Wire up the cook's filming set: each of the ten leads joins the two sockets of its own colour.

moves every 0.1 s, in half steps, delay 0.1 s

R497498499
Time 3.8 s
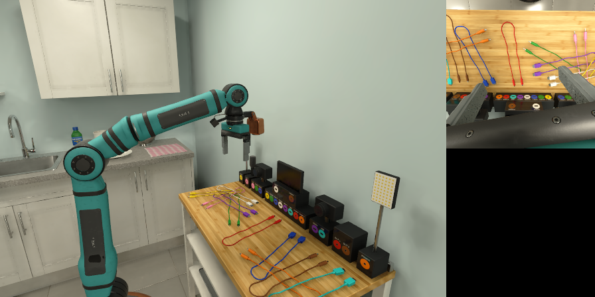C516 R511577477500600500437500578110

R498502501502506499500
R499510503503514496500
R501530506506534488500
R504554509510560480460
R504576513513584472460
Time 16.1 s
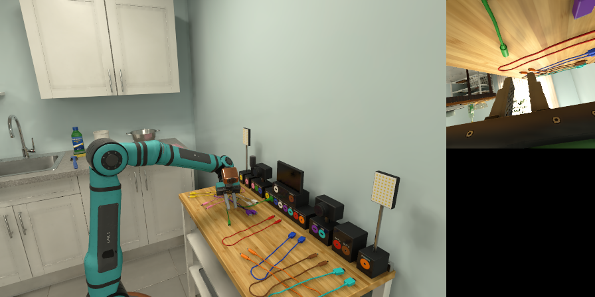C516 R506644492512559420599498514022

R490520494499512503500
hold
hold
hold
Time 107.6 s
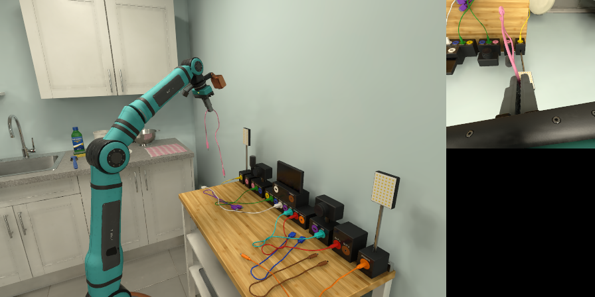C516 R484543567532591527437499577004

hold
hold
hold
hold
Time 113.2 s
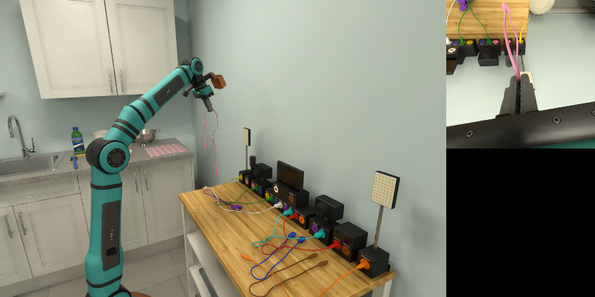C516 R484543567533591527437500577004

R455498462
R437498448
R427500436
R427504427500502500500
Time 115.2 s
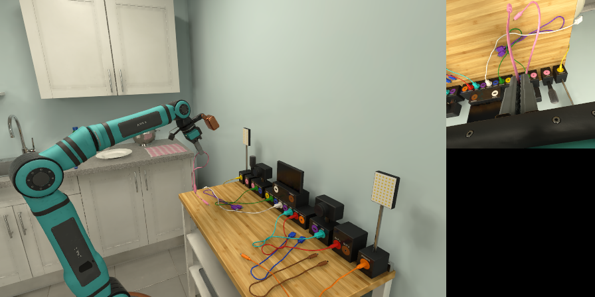C516 R474590527538591518457500591004

R528594453500516500500
R527592451499516498500
R528590448499516498500
R530588448499518498500
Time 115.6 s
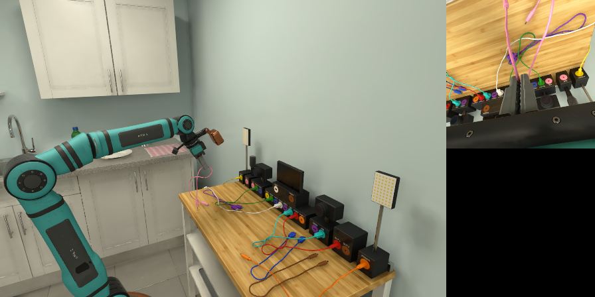C516 R479605520539591515466500594004

R532588447500518500500
R534588446500516500500
R533586444500514500500
R534584441500514500500
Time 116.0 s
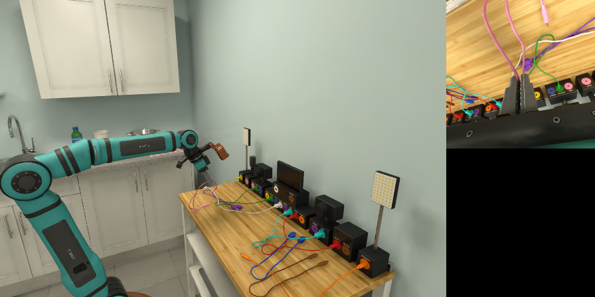C516 R484620511541591511475500597004

R533582440498512501500
R535582439
R537580438499506498500
R538580437499504498500
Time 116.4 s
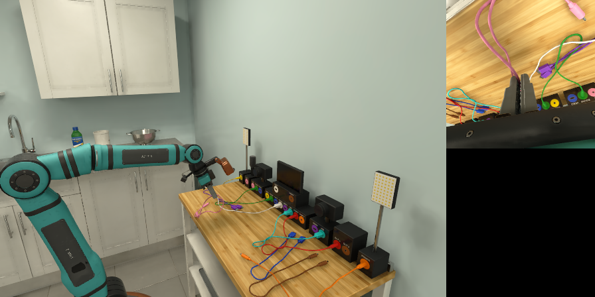C516 R489634502541591508482500598004

R538578435
R538576437
R536568441
R532560447
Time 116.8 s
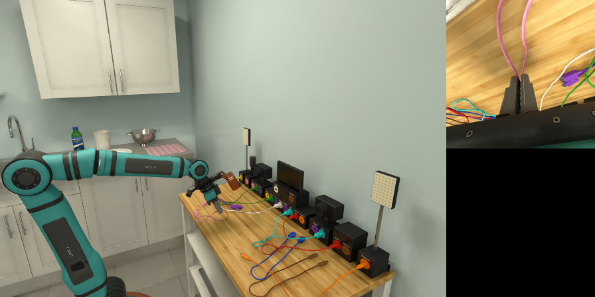C516 R495647491541591507484500599004

R523542460
R514526473
hold
R501502493
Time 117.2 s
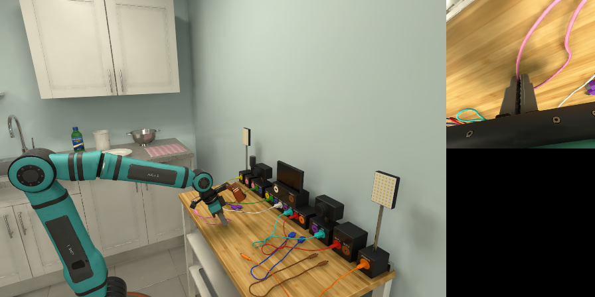C516 R500656484542591507484500599004

hold
hold
hold
hold
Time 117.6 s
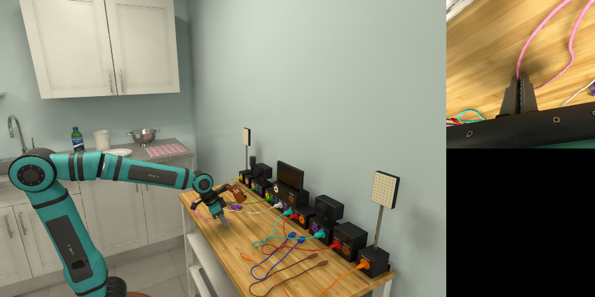C516 R500656483542591507484500599004

hold
R498498501
R497498504
hold
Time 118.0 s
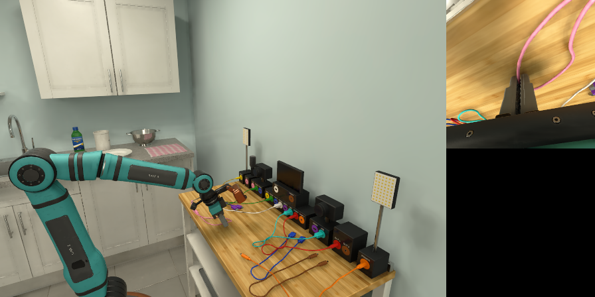C516 R500656484542591507484500599004

hold
R497498499
hold
hold
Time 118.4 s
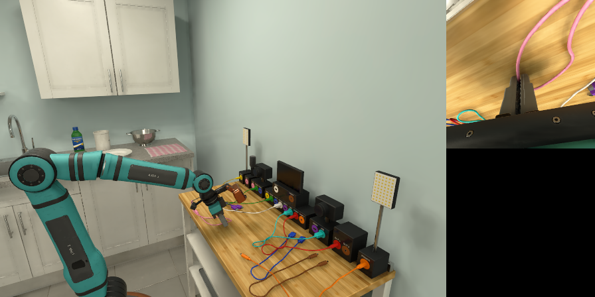C516 R500656484542591507484500599004

R499498498500500500512
hold
hold
hold
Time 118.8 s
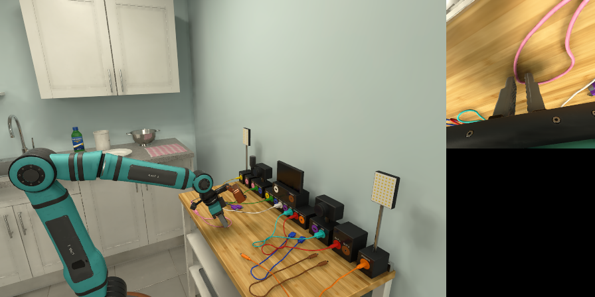C516 R500656484542591507484500599016

hold
hold
R495496507499500507517
R488494517497500517500
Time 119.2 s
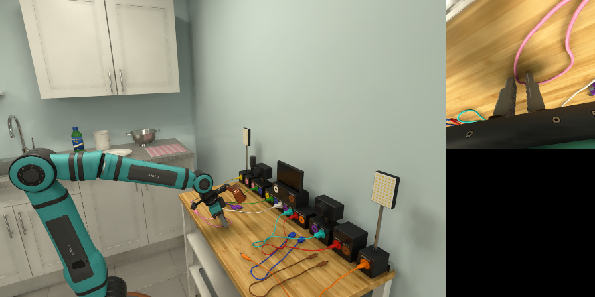C516 R500656484542591507484500599016

R481486529496500529500
R476478534494500534500
R474462533494500538500
R474442524492500539500
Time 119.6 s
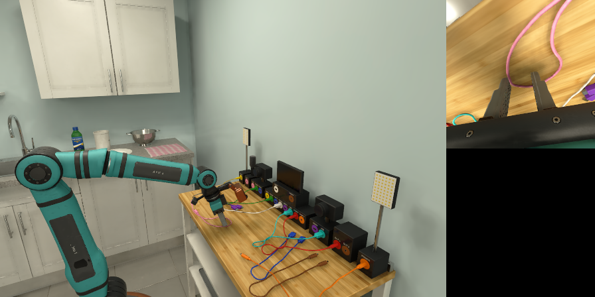C516 R498655488530595505484500599033

R476432514492500539500
R478434506492500539500
R483450502495500531500
R491470500497500521500
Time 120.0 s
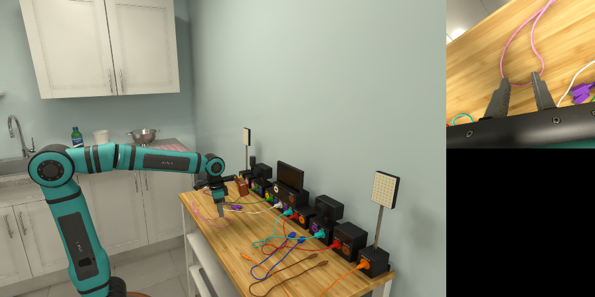C516 R494646491509600501484500599033

hold
hold
hold
hold
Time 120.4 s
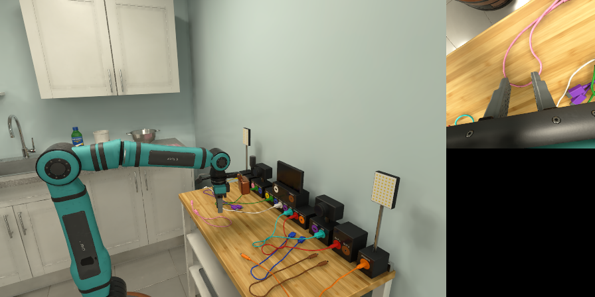C516 R493642491500600500484500599033

hold
hold
hold
hold
